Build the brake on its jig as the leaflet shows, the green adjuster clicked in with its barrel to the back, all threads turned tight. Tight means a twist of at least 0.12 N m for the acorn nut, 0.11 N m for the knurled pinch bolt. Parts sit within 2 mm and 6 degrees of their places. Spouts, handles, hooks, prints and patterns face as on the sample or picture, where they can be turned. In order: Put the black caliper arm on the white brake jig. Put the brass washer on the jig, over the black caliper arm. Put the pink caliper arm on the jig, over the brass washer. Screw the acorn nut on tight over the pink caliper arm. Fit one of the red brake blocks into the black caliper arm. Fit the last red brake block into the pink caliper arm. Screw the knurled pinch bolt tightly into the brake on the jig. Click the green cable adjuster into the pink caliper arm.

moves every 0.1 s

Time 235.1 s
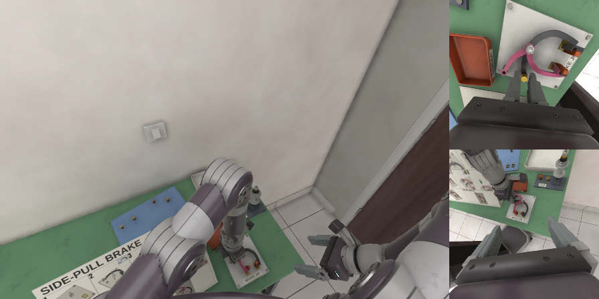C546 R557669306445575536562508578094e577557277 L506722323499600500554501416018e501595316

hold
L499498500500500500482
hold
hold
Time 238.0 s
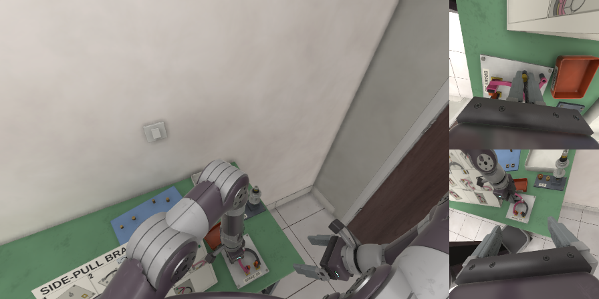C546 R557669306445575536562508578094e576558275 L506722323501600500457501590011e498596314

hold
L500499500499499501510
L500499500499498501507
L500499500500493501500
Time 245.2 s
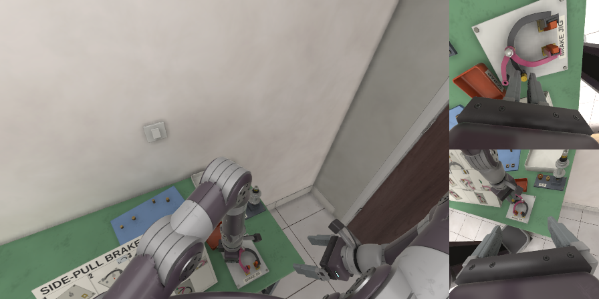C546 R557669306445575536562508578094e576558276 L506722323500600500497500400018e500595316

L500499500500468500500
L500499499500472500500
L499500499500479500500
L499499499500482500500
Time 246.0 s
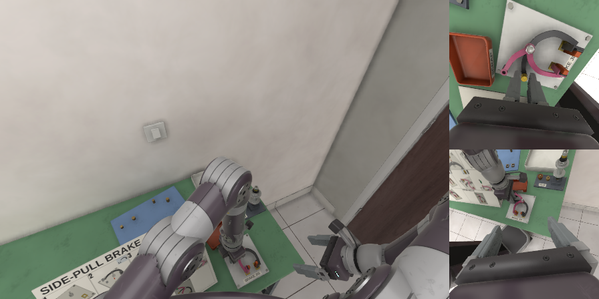C546 R557669306445575536562508578094e576558276 L506721323500600500554500416018e500595316

L499499499500500500482
hold
hold
hold
hold
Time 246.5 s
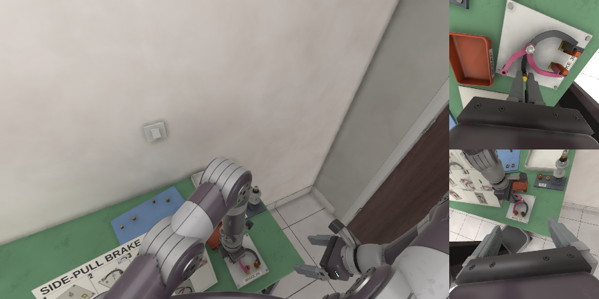C546 R557669306445575536562508578094e576558275 L506721323500600500554500416011e500595316

L499500500500505500500
L499500500500511500500
L499500500500525500500
L499500500500542500500
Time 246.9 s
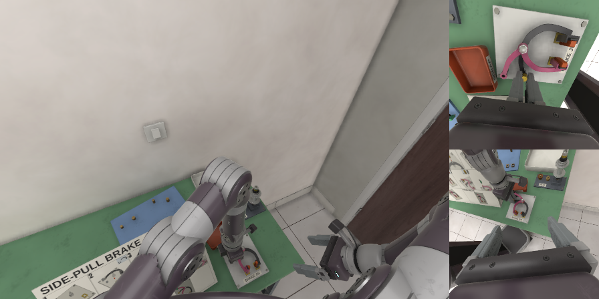C546 R557669306445575536562508578094e576558276 L506721323500600500537500407011e500595316

L500500500500550500500
L500499500500550500500
L500499500500546500500
L500499499500539500500
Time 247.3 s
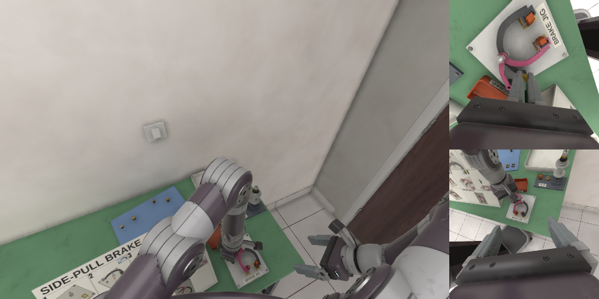C546 R557669306445575536562508578094e576558275 L506722323500600501458500409011e501595316

L500499499500534500500
L500499499500532499500
L500499499499532499500
L499499500500532500500
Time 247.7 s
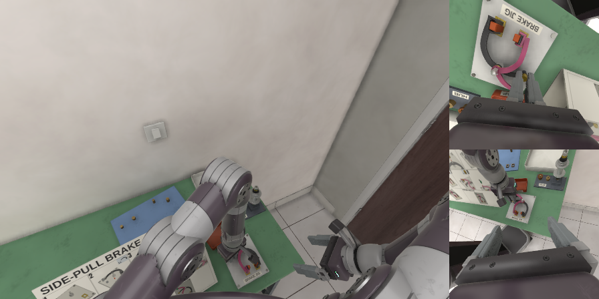C546 R557669306445575536562508578094e576558276 L506722323500600500420500440011e500595316

L499499500500532500500
L500499500500531500500
L500499500500527500500
L500499500500520500500
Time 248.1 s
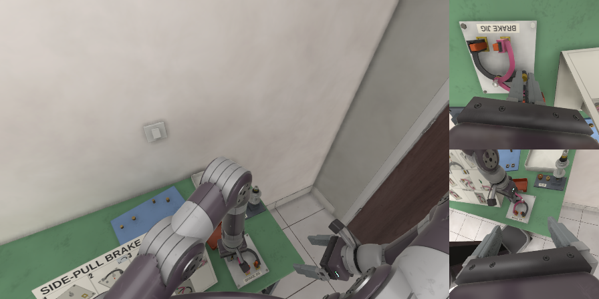C546 R557669306445575536562508578094e576558276 L506722323500600500402500479011e500595316

L499499499500492500500
hold
hold
hold
hold
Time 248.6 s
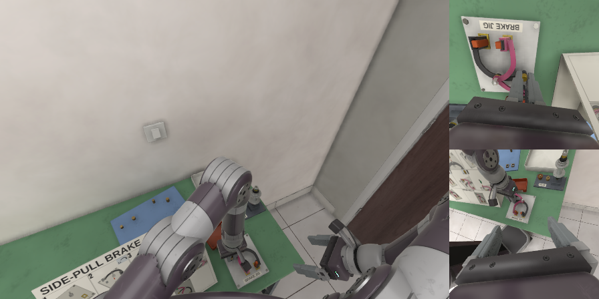C546 R557669306445575536562508578094e576558275 L506722323500600500405500469011e500595316

L499500499500505500500
L500500498500511500500
L500500498500514500500
L500500499499514500500
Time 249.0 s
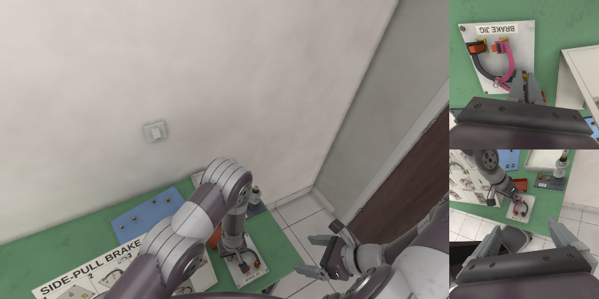C546 R557669306445575536562508578094e576558275 L506722323500600500402500482011e501595316

L500500499499509500500
L500500499500504500500
hold
hold
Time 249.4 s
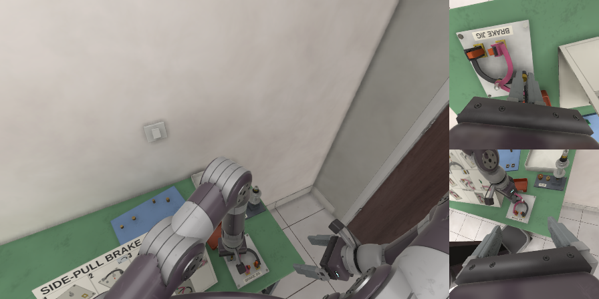C546 R557669306445575536562508578094e576558276 L506722323500600500401500489011e501595316

L500500499500506500500
L500500499500511500500
L500500499500509500500
hold
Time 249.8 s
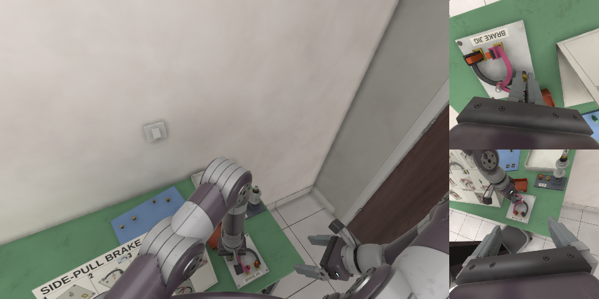C546 R557669306445575536562508578094e576558276 L506722323500600500400500499011e501595316

hold
L500500500500506500500
L500500500500512500500
L500500500501514500500
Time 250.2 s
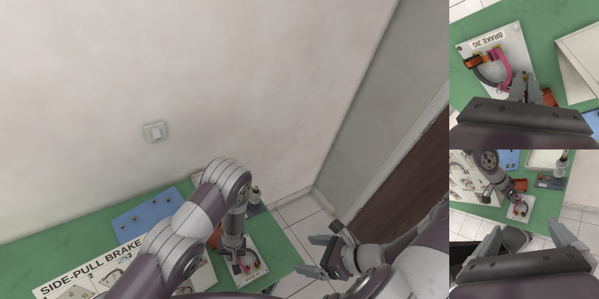C546 R557669306445575536562508578094e576558276 L506722323500600499400500509011e500595316

L500500500501513500500
L500500499500509500500
hold
hold
